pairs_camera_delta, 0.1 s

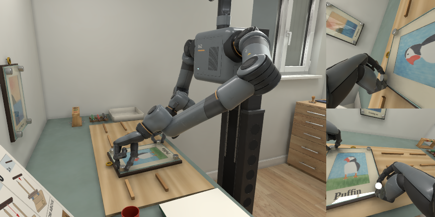R -21 151 1015, 3 99 -16, -98 6 19, 7, tips 16 30 123, 25 63 124, 6 45 64, -13 42 57. L -146 206 769, -16 98 -14, 97 14 -18, 8, tips 17 -29 123, 25 -63 125, 6 -44 64, -13 -42 57. Base. Camera 425, 0 -97 -23

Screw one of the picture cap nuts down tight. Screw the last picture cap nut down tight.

R: position x=-1 y=+0 z=-1 rotation rx=+3.0 ry=-7.9 rz=-1.3 grip=-1 thumb thumb_x=+0 thumb_y=-1 thumb_z=+0 index index_x=+0 index_y=+1 index_z=+0 middle middle_x=+0 middle_y=-1 middle_z=+2 ring ring_x=+0 ring_y=+0 ring_z=+2 | L: position x=+0 y=+1 z=+1 rotation rx=+3.3 ry=-7.1 rz=-2.6 grip=-1 thumb thumb_x=+0 thumb_y=+1 thumb_z=+0 index index_x=+0 index_y=-1 index_z=+0 middle middle_x=+0 middle_y=+1 middle_z=+2 ring ring_x=+0 ring_y=+0 ring_z=+1 | base forward=+0 left=+0 turn_left=+0.0
